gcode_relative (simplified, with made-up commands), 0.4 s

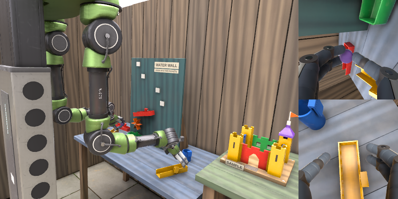R 538 -295 62, 54 -19 -82, -34 -94 0, 63, tips 0 -41 146, 12 39 146, -12 40 147. L 591 301 112, 85 17 -49, -50 -3 -87, 12, tips 0 14 144, 12 -14 146, -12 -17 146. Base. Camera -308 -829 588, 72 67 -18, 69 -72 4

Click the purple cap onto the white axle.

T2 G91 G1 X-16.0 Y-52.9 Z14.4 A21.9 B1.3 C-21.2 S0.0
